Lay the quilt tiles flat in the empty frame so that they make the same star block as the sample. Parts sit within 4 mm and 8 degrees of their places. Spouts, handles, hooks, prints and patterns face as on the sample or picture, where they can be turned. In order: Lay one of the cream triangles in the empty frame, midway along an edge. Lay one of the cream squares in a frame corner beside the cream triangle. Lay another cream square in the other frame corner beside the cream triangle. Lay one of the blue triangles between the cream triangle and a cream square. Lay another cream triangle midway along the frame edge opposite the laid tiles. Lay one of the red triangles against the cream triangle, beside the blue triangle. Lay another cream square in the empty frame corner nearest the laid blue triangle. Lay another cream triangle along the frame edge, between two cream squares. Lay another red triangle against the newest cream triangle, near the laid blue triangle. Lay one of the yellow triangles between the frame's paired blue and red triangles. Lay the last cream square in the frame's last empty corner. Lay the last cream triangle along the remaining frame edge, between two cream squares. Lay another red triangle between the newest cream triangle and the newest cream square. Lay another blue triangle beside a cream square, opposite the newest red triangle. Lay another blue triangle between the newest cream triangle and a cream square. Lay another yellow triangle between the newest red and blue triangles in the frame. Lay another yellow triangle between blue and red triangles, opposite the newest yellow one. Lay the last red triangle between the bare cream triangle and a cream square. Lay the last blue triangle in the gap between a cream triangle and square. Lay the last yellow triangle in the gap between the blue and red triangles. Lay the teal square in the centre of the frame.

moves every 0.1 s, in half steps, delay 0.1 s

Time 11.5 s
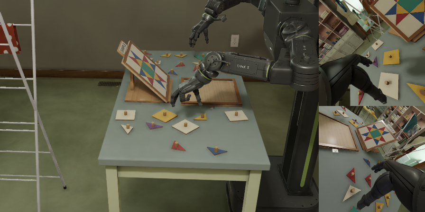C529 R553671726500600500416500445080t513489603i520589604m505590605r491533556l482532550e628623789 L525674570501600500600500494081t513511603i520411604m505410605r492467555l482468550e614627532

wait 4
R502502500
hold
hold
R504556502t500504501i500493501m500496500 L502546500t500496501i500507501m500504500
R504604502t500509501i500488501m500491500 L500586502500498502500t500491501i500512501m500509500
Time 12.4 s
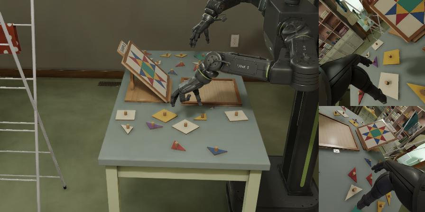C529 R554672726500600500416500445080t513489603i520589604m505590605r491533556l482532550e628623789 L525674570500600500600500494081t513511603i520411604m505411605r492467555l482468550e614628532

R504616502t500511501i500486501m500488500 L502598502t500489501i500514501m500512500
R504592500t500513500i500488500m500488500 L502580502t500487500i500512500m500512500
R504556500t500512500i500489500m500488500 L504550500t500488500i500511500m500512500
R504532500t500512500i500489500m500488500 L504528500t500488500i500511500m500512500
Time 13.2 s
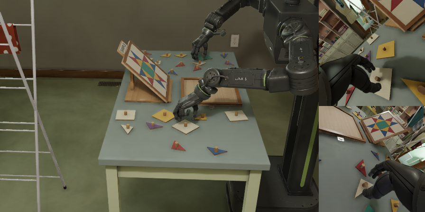C529 R554690726500600500416500445031t513517605i520562606m505561605r491533556l482532550e625626788 L525690570500600500600500495032t513483605i520438606m505439605r492467555l482468550e612631533

Rt500499500i500498500m500499500 Lt500501500i500502500m500501500
Rt501510497i500494498m500493498r500501498l501500499 Lt501490497i500506498m500507498r500499499l500500499
Rt500502500i500499500m500499500r500501500 Lt500498500i500501500m500501500r500499500l501500500
Rt500508498i500496499m500496499r500500499 Lt500492498i500504499m500504499l501500499
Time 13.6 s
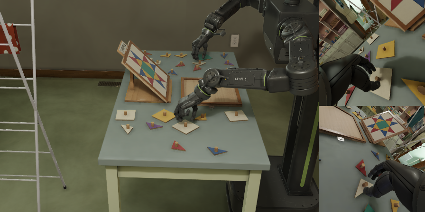C529 R554690726500600500416500445021t513523604i520556605m505557605r491534555l482532550e625626788 L525690570500600500600500495021t513477604i520444605m505443604r492466555l482467550e612631533

Rt499496501i500502501m500502501r500500501 Lt499504501i500498501m500498501r500500501l500500501
Rl500500501 L500502498
hold
hold
L502502500
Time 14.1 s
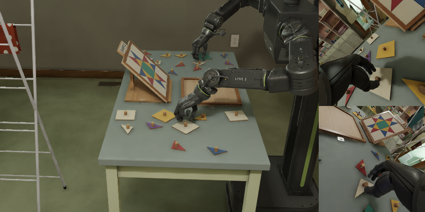C529 R554690726500600500416500445024t512521604i520557606m505558605r492534556l482533550e625626788 L525690570500600500600500495024t512479604i520443606m505442605r492466556l482467551e612631533

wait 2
R502510500t500505500i500494500m500495500
R504520500
R504526502t500505500i500494500m500495500
R504526502t500504500i500494500m500495500
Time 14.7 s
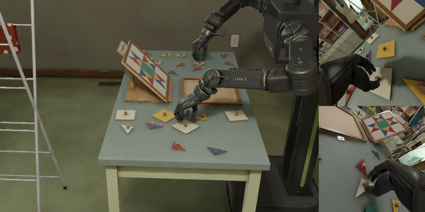C529 R554692726500600500416500445015t512525604i520552606m505553605r492534556l482533550e625626788 L525690570500600500600500495025t512479604i520443606m505442605r492466556l482467551e612631533

R502520500t500504500i500494500m500495500
R502514500t500504500i500493500m500495500
Rt500504500i500493499m500494500
Rt501500500i500495499m500499500
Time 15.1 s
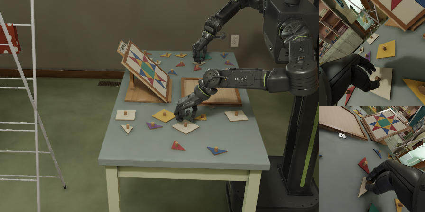C529 R554695726500600500416500445006t512528605i520545606m505548606r492534556l482533550e624627788 L525690570500600500600500495025t512479604i520443606m505442605r492466556l482467551e612631533

Rt500502499i499499499m500499499r500500499l500500499
Rr500500498l500500498
Rt500505499i499499500m500498499
R500502500r500500498l500501498
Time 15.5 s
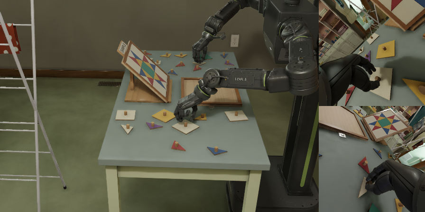C529 R554695726500600500416500445006t512528604i520545606m505548605r492534554l482533549e624627788 L525690570500600500600500495025t512479604i520443606m505442605r492466556l482467551e612631533

hold
hold
hold
R502498500
R502494500
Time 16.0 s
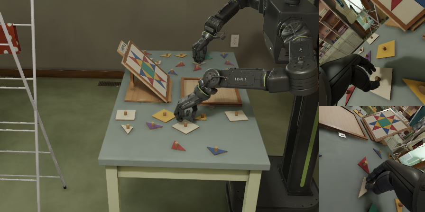C529 R554695726500600500416500445005t512528605i520545606m505548605r492534553l482534548e624627788 L525690570500600500600500495025t512479604i520443606m505442605r492466556l482467551e612631533

R502478500
R502462496
R498450480500492502500
R492448458500480502500
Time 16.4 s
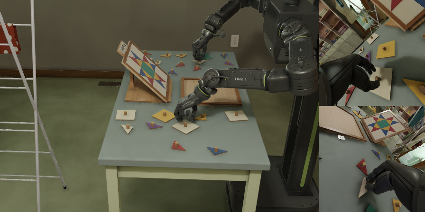C529 R554691726500600500416500445005t512528605i520545606m505548605r492534553l482534548e625626788 L525690570500600500600500495025t512479604i520443606m505442605r492466556l482467551e612631533

R483462428500462500500
R477478402500448500500e400486475
R471492374500436500500
R466498356500426500500
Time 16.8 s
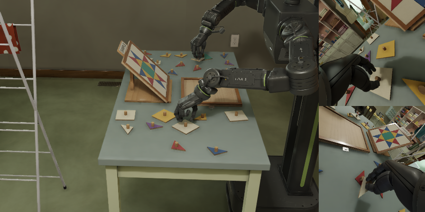C529 R550685712500600500432500426005t512528605i520545606m505548605r492534553l482534548e612625785 L525690570500600500600500495025t512479604i520443606m505442605r492466556l482467551e612631533

R464500346500420500500
R464500342500418500500
R464502340500418500500
R464502338498418502500e365514370
